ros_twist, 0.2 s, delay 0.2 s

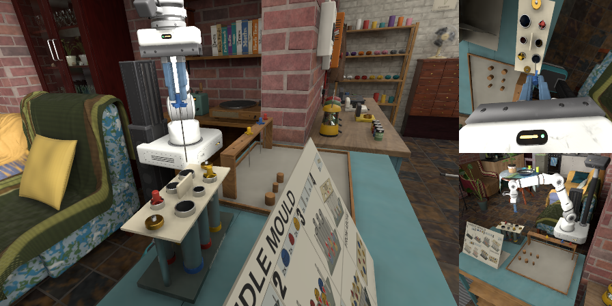R 373 -440 349, 0 0 -100, -94 -35 0, 12. Base. Camera 667 -841 416, -38 84 -39, 92 40 -5

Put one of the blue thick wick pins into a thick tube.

twist: {linear: {x: -0.002, y: -0.001, z: -0.186}, angular: {x: 0.00, y: 0.00, z: 0.00}}
gripper: {position: 0.000}
cmd_vel: {linear: {x: 0.000, y: 0.000}, angular: {z: 0.00}}
